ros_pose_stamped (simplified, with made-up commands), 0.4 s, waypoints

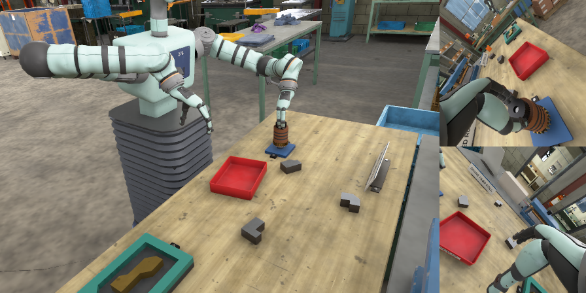R 450 -306 227, 0 0 -100, 100 0 0, 81, tips 13 -10 103, 18 89 104, 3 90 105. L 554 40 112, -1 1 -100, -30 95 1, 30, tips 13 -17 104, 15 -61 105, 3 -59 105. Base. Camera 970 -908 594, -52 71 -48, 82 56 -6
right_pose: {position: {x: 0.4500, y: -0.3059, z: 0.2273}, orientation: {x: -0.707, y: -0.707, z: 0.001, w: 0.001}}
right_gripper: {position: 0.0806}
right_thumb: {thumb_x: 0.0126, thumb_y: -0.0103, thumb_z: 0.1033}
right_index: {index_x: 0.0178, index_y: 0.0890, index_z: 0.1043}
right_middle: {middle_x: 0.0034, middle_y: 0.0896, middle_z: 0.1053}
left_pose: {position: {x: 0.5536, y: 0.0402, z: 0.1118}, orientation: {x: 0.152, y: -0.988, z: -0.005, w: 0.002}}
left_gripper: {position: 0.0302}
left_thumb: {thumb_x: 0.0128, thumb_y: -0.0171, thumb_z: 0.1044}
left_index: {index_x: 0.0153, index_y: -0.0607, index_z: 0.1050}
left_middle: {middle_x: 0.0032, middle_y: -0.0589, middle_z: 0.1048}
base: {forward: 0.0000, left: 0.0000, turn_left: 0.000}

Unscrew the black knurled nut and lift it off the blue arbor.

right_pose: {position: {x: 0.4501, y: -0.3062, z: 0.2272}, orientation: {x: -0.707, y: -0.707, z: 0.002, w: 0.000}}
left_pose: {position: {x: 0.5534, y: 0.0399, z: 0.1123}, orientation: {x: 0.533, y: -0.846, z: -0.001, w: 0.004}}
left_gripper: {position: 0.0161}
left_thumb: {thumb_x: 0.0135, thumb_y: -0.0319, thumb_z: 0.1016}
left_index: {index_x: 0.0172, index_y: -0.0476, index_z: 0.1030}
left_middle: {middle_x: 0.0034, middle_y: -0.0531, middle_z: 0.1042}
base: {forward: 0.0000, left: -0.0001, turn_left: 0.000}
